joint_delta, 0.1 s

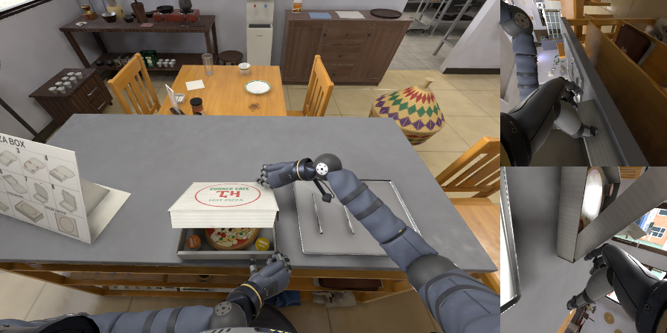R joints 29 28 -39 96 68 -55 -111, 566 -52 75, 75 28 -60, -48 85 -20, 67, tips 15 -12 123, 16 95 126, 6 44 74, -10 40 66, -21 39 59. L joints 6 26 -81 126 -36 -59 -10, 291 -46 34, 78 7 -62, -9 100 0, 52, tips 16 -1 124, 15 -92 125, 6 -43 74, -10 -40 66, -21 -39 59. Torso joints 794. Base. Camera 127 2 640, 64 2 -77, 4 -100 0

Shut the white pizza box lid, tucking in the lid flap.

R504485489510475495532501t500500500i501503499m500500500r500500500l500499500 L502502500500504503499499t498499501r500500500l501500500 B500500500
